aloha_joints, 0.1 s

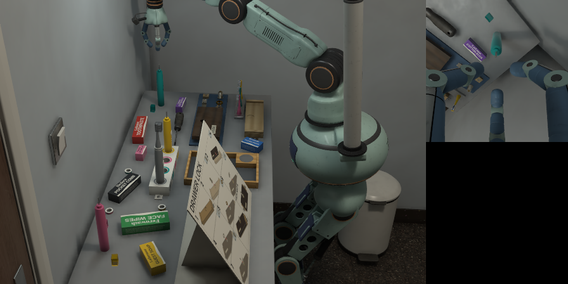R joints 27 52 31 4 90 49, 594 -296 262, 0 1 -100, 24 -97 -1, 38, tips 0 -27 146, 24 14 147, -24 14 147. Torso joints 287. Base. Camera 226 1716 1099, 6 -84 -53, -100 -8 0
[0.469, 0.914, 0.547, 0.062, 1.577, 0.860, 0.27, 0.000, -0.027, 0.146, 0.024, 0.014, 0.147, -0.024, 0.014, 0.147, 0.287, 0.000, 0.000, 0.000]

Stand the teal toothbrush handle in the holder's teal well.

[0.469, 0.905, 0.581, 0.060, 1.553, 0.483, 0.27, 0.000, -0.027, 0.146, 0.023, 0.013, 0.147, -0.024, 0.014, 0.147, 0.288, 0.000, 0.000, 0.000]
